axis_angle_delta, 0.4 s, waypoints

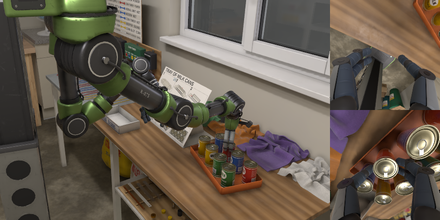R 702 94 889, 0 0 -100, -62 -78 0, 47, tips 0 -32 145, 12 32 146, -12 32 146. L 403 218 992, 0 0 -100, 57 -82 0, 59, tips 0 39 145, 12 -37 146, -12 -37 146. Base. Camera -39 -1016 1638, 34 85 -41, 93 -36 1

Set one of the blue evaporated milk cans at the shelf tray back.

right position: 0.0 0.0 6.1; gripper: 3.1; thumb: 0.0 1.8 -0.5; index: 0.0 -1.5 -0.3; middle: 0.0 -1.3 -0.3
left position: 1.9 -1.4 -0.3; rotation: -0.02 0.04 -1.00 2.0; gripper: 5.9; thumb: 0.0 0.0 0.0; index: 0.0 0.0 0.0; middle: 0.0 0.0 0.0
base: 0.0 0.0 0.0
